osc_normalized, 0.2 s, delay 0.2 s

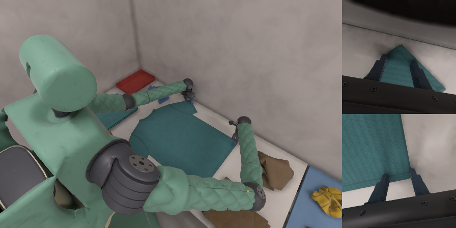R 870 -313 20, 0 0 -100, 100 -1 0, 45. L 990 200 20, 17 0 -99, 0 -100 0, 50. Base. Camera -3 -470 1124, 51 45 -73, 66 -75 0

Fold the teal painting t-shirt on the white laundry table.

[-0.001, -0.002, -0.006, 0.000, 0.000, 0.000, 0.19, -0.003, -0.001, -0.006, 0.000, 0.000, 0.000, 0.09, 0.000, 0.000, 0.000]
